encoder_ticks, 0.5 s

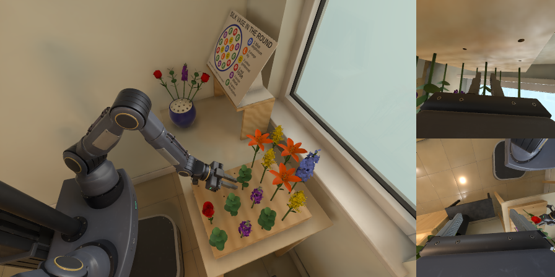R joints 35 -13 19 82 -15 104 -20, 282 -377 409, 0 0 -100, 0 100 0, 110. L joints -28 56 -23 110 -8 -39 3, 598 48 47, 81 -30 -50, 34 94 0, 21. Torso joints 518. Base. Camera 458 -298 806, 8 63 -77, 98 -20 -6
2441,1898,2269,2982,1872,3235,1821,110,1733,2689,1786,3301,1951,1601,2083,21,518,0,0,2048

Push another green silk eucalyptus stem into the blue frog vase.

2441,1898,2269,2982,1872,3235,1821,110,1747,2726,1794,3241,1952,1622,2088,21,518,0,0,2048
